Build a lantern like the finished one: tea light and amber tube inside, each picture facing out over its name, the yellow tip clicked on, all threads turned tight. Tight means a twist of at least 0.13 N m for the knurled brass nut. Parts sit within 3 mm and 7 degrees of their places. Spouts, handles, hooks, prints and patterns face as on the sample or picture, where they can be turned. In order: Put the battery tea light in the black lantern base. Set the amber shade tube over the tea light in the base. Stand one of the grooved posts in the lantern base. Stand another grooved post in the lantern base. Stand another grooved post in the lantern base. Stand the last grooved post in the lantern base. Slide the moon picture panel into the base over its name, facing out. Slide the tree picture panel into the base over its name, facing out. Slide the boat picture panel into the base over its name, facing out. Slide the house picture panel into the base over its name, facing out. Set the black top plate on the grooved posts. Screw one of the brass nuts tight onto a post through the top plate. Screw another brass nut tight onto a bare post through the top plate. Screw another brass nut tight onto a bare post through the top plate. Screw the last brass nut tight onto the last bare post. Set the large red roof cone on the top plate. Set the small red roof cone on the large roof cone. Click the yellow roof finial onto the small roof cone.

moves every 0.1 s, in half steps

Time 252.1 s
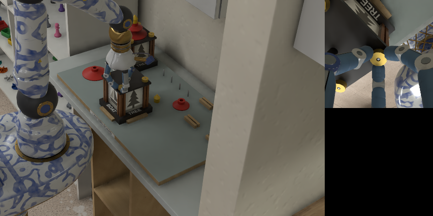C538 R480757601502600506439506421016t500483647i514508647m486508646e428649553

R500496500500486500500t500499500i499500500m500500501
R501492498499458497500i501500500m499500500
R499488497499416494500t500499500i501501500m499501500
R499488497498388492500t500498499i502501499m498501499
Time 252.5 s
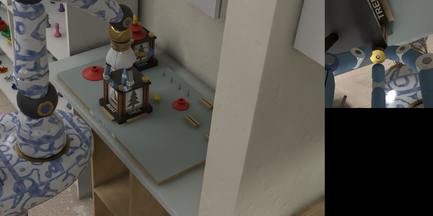C538 R480755600502600506477506403019t500482647i515509647m484508647e427649553

R499494497498378492500t500497500i503501500
R499498497499378494500t500498500i503501500m498501500
R500500500499378494500m499501500
R500500500498378492500
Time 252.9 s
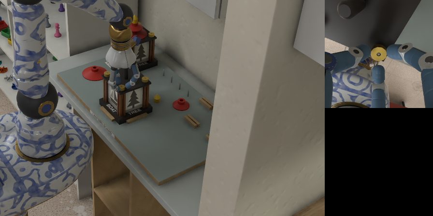C538 R480755600501600506551505414024t500479647i518510647m483509646e427649552

R500500500498378492500
R500498500497378493500
R502500501497376493500
R501500498500376493500
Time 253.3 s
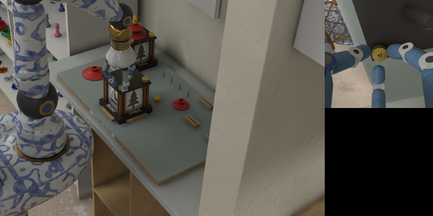C538 R480755600502600506599499485025t500479647i518510647m482510646e427649552

R501500498500378493500
R500498500498378492500
R499500502497378493500
R500500500497376493500
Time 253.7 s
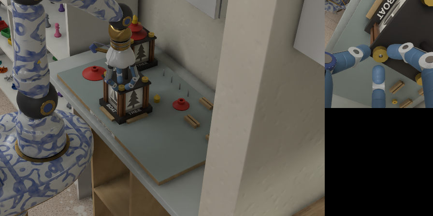C538 R480755600502600506567495574025t500479647i518510647m482510646e427649552

R501500498498376492500
R500500500498378492500
R500500500498378492500
R500500500497378493500
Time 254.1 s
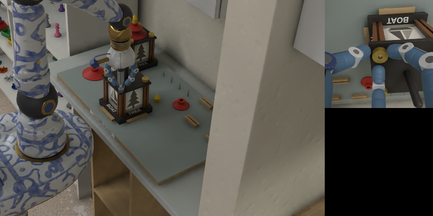C538 R480755600502600506496494600025t500479647i518510647m482510646e427649551

R500498500497376493500
R500498500498376492500
R500500500500378493500
R500502500498378492500
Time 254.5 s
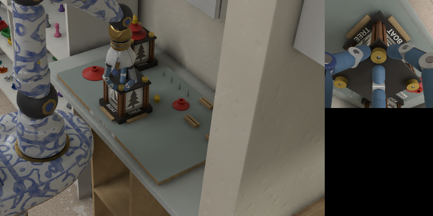C538 R480755600502600507414498551025t500479647i518510647m482510646e428649551

R501506503498376492500
R501508503497378493500
R501510503497378493500
R501508503499404494500
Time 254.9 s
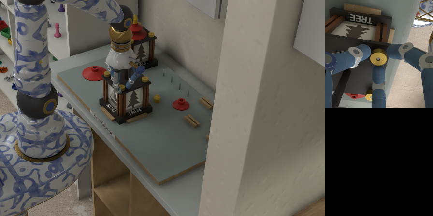C538 R481757601501600506406503467025t500479647i518510647m482510646e429649552

R499502502501450496500
R500500500
R500500500500498500500
hold
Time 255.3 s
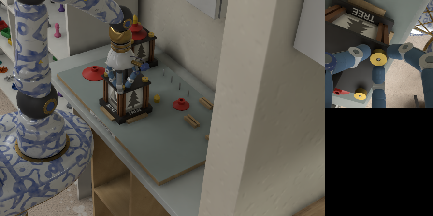C538 R481757601502600506411504455025t500479647i518510647m482510646e429649552

hold
R500498500500504500500t500505500i495498500m504498500
R500500500500510500500
R500500500500514500500t500505500i495497500
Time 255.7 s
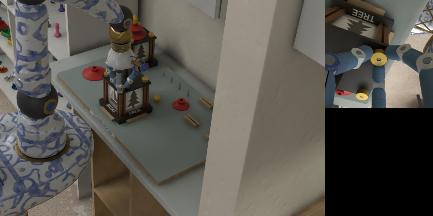C538 R481757601502600506409504459019t500483647i515509647m485508646e429649552

R500500500501524503500t500500499i500500499m504498500
R500500500502556504500t500505497i493496496m506497497
R500500500501590506500t500511495i486493492m512493493
R500500500501608506500t500514494i482491491m514490491
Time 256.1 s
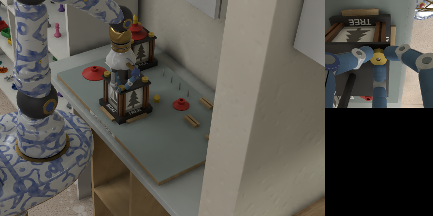C538 R480757601502600506400501505016t500484646i514508646m487509646e429649552

R502500501500612507500t500515493i482491490m515489490
R500498500502612508500t500514493i483490490
R500498500503612507500m514488490
R500498500501612506500
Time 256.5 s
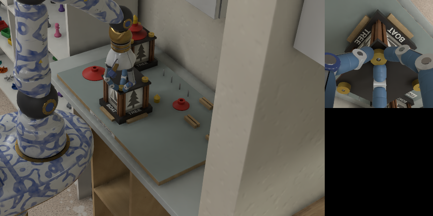C538 R481757601502600506427497569015t500484646i513508646m487509646e429649552

R500498500500612507500
R500500500502614508500
R500498500503614507500
R500498500503612507500
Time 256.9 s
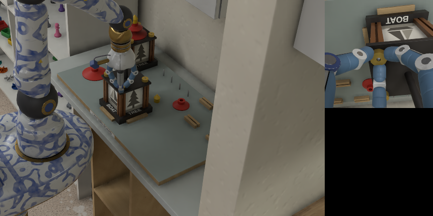C538 R481757601502600506510494599015t500484646i513508646m487508646e429649553

R500498500503612507500
R500498500503614507500
R500498500503610507500
R500498500501596506500
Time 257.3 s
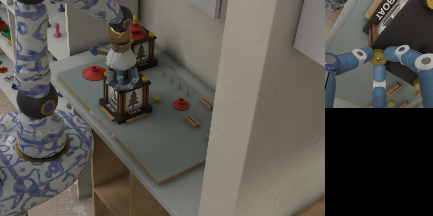C538 R481757601502600506578495563015t500484646i513508646m487508646e429649553

R500498500501582506500m514487490
R500498500501574506500
R500498500502572504500
R500498500502572504500
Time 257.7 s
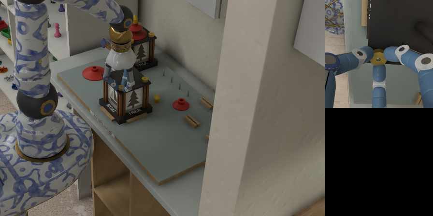C538 R481757601502600506598497520015t500484646i513508646m487508646e429649553

R500498500502574504500
R500498500501574506500t500509496i489492494m508490494
R500498500502572504500
R500498500502572504500i489493494
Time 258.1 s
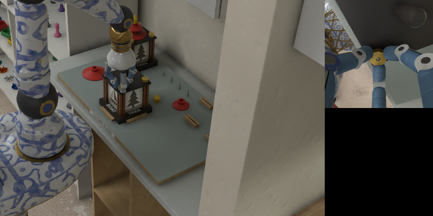C538 R481757601502600506592501462015t500483647i514507646m487508646e429649553

R500498500501572503500t500511495
R499500502499572504500
R499498502501574506500
R500498500502574504500t500512494i486494493m509487493
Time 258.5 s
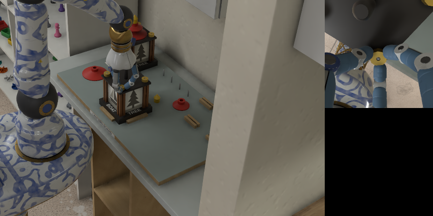C538 R481757601501600506561504421016t500483647i515506646m488509646e429649553

R502498501502570504500t500514494i484494492m510485492
R502498501501554503500t500515493i482494490m511484491
R502500501501536503500i480493489m512489491
R502500501500526500500m513490491
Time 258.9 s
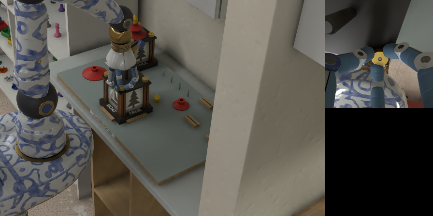C538 R480757601501600506530505405015t500485646i516505647m486505645e429649553

R502498501500524500500i479495489
R500500500500494500500
hold
hold
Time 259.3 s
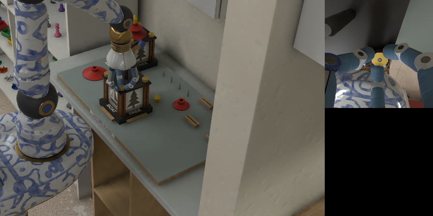C538 R481757601502600506531505405015t500485646i515506646m486506645e429649553

hold
hold
R499500497501518503500
R501500498501536503500i479496489m515490491
R500500500501544503500
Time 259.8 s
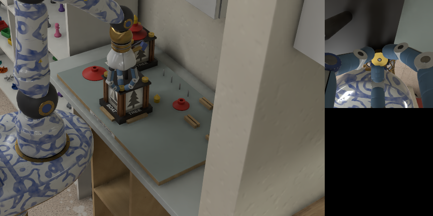C538 R481757601501600506519506402015t500485646i515505646m486507645e429649553

R498500499501546503500
R498500499501546503500i478499490m514487491
R500500500501546503500i477501490
R501500498501546503500i476502490m512484491
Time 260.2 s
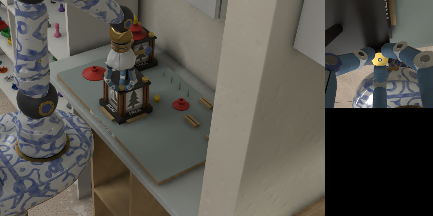C538 R481757601501600506487506401015t500486646i516503646m487510645e429649554

R499500497501544503500i476503490
R498500499502534501500
R498500499500524500500t501512494i476504490m512483490
R500500500500498500500
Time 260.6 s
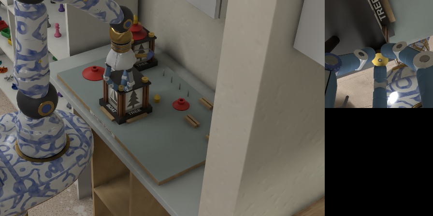C538 R481757601501600507465507407015t500486646i516503646m486510646e428649553

hold
Rt501510495m516485489
R498498496m519492490
hold
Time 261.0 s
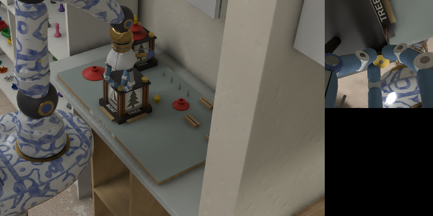C538 R481757601501600507467507406013t500488645i514505646m483502645e429649554

Rt501508496m520494490
R498500496500498500500t500506497i482499492m516495492
R497498493498490499500t500502499i493500498m506498498
R495496490498478499500t500499500i500501500m499500500
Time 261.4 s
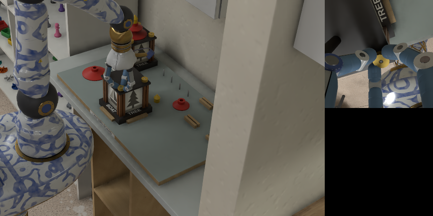C538 R481757601502600506470507405014t500487645i515504646m483502645e429649553

R495494490498452496500i501501500
R495494492499424494500t500500499i501502500m499502500
R498498496499406494500t500501499i501502500m498502500
R498502499498402496500t500501498i502502500m497502500
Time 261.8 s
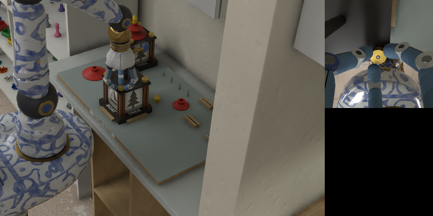C538 R480756600502600506516506402020t500482647i517506647m482503646e427649552

R498504499496402495500i502502499m499501500
R500504500499406494500
R500502500501438496500t500502499
R501500498499474497500t500502499
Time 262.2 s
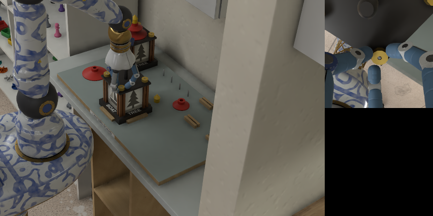C538 R480757600502600506570503428022t500483645i519508646m480504646e428649553

hold
Ri499499500
Rt500498501i498502501m504505501
R501500498500502500500t500497501i496501501m506504501
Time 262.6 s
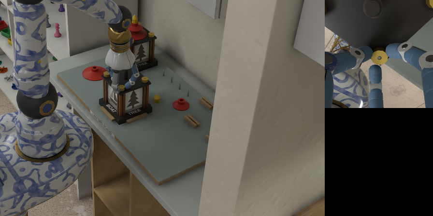C538 R480757600502600506572502430022t500481646i518509646m482507646e428649553

R500500500502504501500i496500501
R500500500501508503500i495498500m505499500
R500500500499514502500i500500499m505498500
R500500500499524502500i500500499m504498500
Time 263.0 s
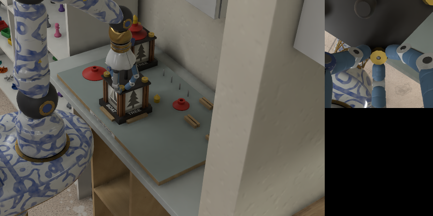C538 R480757600502600505566503425020t500480646i516509647m487507647e428649553

R500500500502536501500t500501500i496498498m502499499
R500500500502542501500t500506498i489494496m507495495
R499500502501542503500t500510496i484491493m512492492
R499500502501542503500t500507497i488494495m510493494
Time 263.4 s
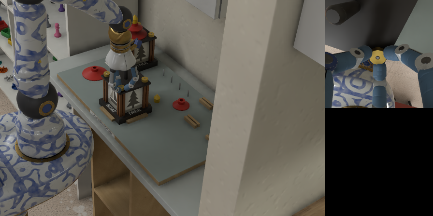C538 R480757600502600506541505409015t500481646i514507646m489508646e428649553

R499498502501542503500t500507497i487494494m510492494
R500498500501542503500i488496494m509492494
R502500501501542503500t500508497i485496493m509490494
R502498501501542503500t500510496i483496492m510488493
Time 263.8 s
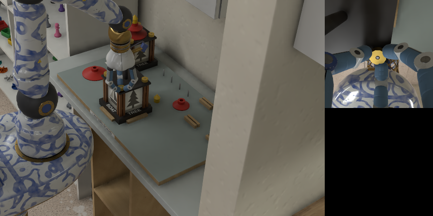C538 R480757600502600506512506401016t500481646i515505646m491510646e428649553

R500498500501542503500t500510495i482496491m510487492
R500500500501532503500i483497492m510486492
R498500499500522500500i483499492m510485491
R500500500500516500500
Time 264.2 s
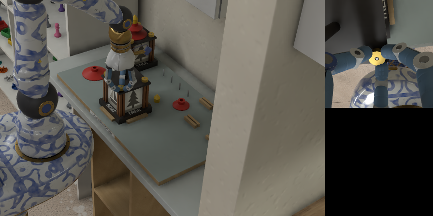C538 R480757600502600506491506401015t500482645i514503646m490510646e428649553

R500500500500514500500i482501492m509484491
R500498500499514502500
R498498499499516502500i482502492m509482491
R498500499501524503500
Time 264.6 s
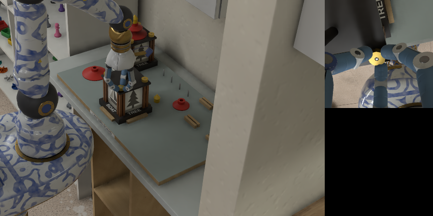C538 R480757600501600505480506402015t500482645i513505646m489509646e428649553

R498500499502534501500t500509496i481503492
R500500500502532501500i487497494
R502500501500522500500i491493495m509485492
R502500501499516502500t500511495i500491498
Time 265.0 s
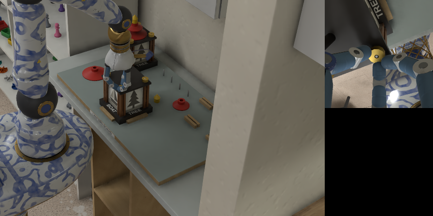C538 R480757600502600506463506407012t500480646i503511643m490506645e427649553

R503500502499514502500
R503502502500514500500i500490498m507487493
R503502502500514500500
Ri500489498m506487494
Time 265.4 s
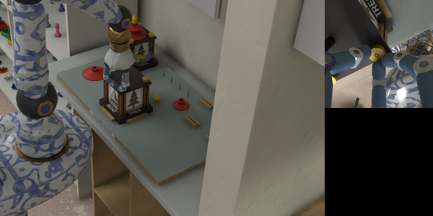C538 R480756600502600506453506412011t500480646i505510644m491504644e427649553

R504502501500504500500
Ri502489499m504496498
Rt500505498i505491500m501506502
R504506501500498500500t500500501i499496499m502502500
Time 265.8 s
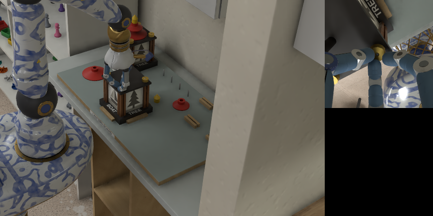C538 R480756600502600506452506413008t500485644i507510645m490500643e427649553

R507506500500490500500t500499501i501497499m500504500
R507504500500478500500t500496502i506500501m495506502
R506504499499444497500t500494503i510502502m492508503
R504502498499410494500t500493503i512500502m492509503
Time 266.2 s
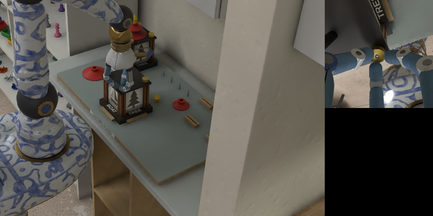C538 R481756600501600506477507403017t500483645i513511646m485505645e428649553

R501502498498390492500t500493503i509501502m494508503
R500502500498386492500i504499501m498505501
R500502500497386493500m500502500
R501504503497392493500t500501500i500499500
